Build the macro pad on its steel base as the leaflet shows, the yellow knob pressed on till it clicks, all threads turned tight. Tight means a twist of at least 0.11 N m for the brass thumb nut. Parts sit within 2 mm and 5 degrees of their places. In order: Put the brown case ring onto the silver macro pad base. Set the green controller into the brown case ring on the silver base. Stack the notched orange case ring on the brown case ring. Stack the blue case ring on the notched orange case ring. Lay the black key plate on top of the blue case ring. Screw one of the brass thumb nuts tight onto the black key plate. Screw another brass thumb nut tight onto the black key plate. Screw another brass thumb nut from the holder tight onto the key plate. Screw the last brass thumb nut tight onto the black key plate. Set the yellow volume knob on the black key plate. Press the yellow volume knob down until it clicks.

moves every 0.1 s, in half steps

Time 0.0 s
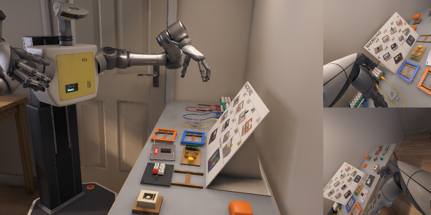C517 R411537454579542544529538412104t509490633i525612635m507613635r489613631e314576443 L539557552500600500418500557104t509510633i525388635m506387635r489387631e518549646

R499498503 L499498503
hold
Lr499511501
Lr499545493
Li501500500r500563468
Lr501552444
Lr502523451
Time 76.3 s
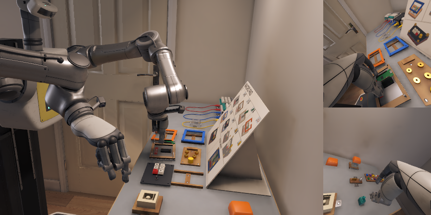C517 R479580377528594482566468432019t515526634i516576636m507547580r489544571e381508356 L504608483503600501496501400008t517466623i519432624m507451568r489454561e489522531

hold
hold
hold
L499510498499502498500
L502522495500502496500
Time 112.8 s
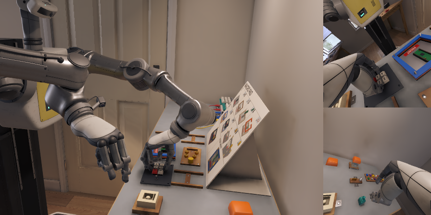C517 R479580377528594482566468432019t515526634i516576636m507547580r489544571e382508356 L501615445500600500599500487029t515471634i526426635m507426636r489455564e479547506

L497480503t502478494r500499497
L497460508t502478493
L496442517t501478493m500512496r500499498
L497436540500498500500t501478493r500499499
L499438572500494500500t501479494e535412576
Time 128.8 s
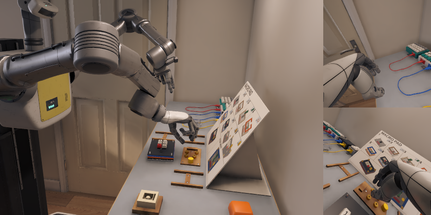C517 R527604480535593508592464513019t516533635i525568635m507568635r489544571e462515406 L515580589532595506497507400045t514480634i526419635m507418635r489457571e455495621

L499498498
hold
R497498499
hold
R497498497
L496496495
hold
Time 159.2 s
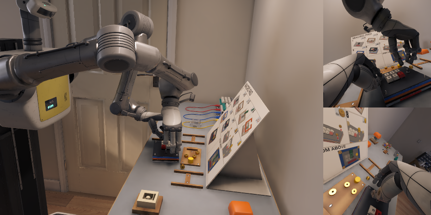C517 R515606464500600500505500400019t516533634i526568635m507568636r489543571e470517429 L509611494543579456412547500000t519451630i526438635m507438635r489456571e476502518

R501498502500462500500
R501500502500462500500
R500498500500460500500
R502498499500460500500
R503498501500462500500
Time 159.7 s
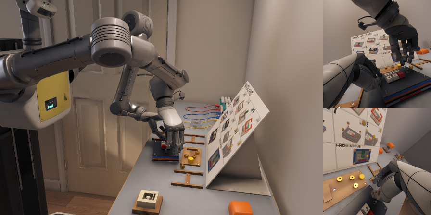C517 R515606464500600500539500408019t516533634i526568635m507568636r489543571e468513425 L509611494543579456412547500000t519451630i526438635m507438635r489456571e476502518

R503498501500462500500
R501500502500462500500 Lm499500500
R500500500500462500500
R502500499500462500500
R502498499500460500500
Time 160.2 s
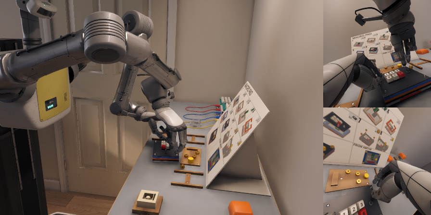C517 R515605464500600500567500426019t516533634i526568635m507568636r489543571e465509419 L509611494543579456412547500000t519451630i526438635m506438635r489456571e476502518

R503498501500460500500e486484476
R503498501500462500500 Lm501500500
R503498501500462500500
R502500499500462500500
R502500499502462499500
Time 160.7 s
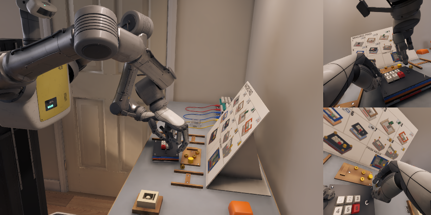C517 R516605464500600500589500453019t516533634i526568635m507568636r489543571e462507412 L509611494542579456412547500000t519451630i526438635m507438635r489456571e476502518

R502500499500460500500
R503498501500460500500
R503498501500462500500
R503500501502462499500
R503500501500462500500
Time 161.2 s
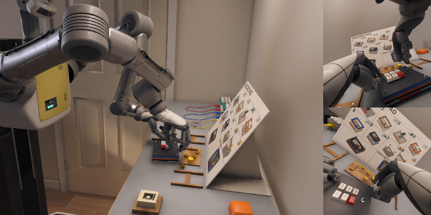C517 R516605464501600500599499487019t516533634i526568635m507568636r489543571e458507404 L509611494542579456412547500000t519451630i526438635m507438635r489456571e476502518

R503500501500462500500
R501500502500464500500
R500500500503470501500
R503500501503478501500
R503500501500488500500
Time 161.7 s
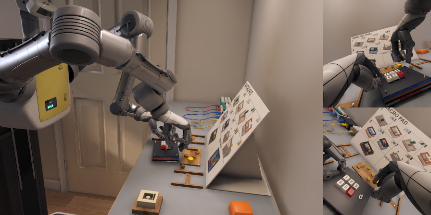C517 R516605464500600500599500513019t516533634i526568635m507568636r489543571e454508397 L509611494542579456412547500000t519451630i526438635m507438635r489456571e476502518

R501500502500494500500
hold
Lm499500501
hold
hold
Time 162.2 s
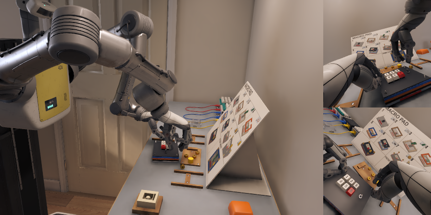C517 R516605464500600500599500514019t516533634i526568635m507568636r489543571e454508397 L509611494543579456412547500000t519451630i526438635m506438635r489456571e476502518

hold
R502502506
hold
Lm501500500
hold
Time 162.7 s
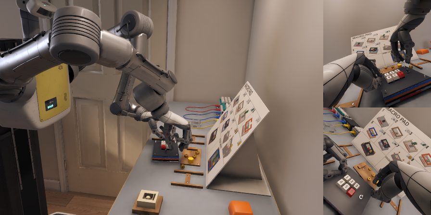C517 R516605464500600500599500514019t516533634i526568635m507568636r489543571e454508397 L509611494543579456412547500000t519451630i526438635m507438635r489456571e476502518

hold
hold
hold
R504510500
R506520500
R504526500
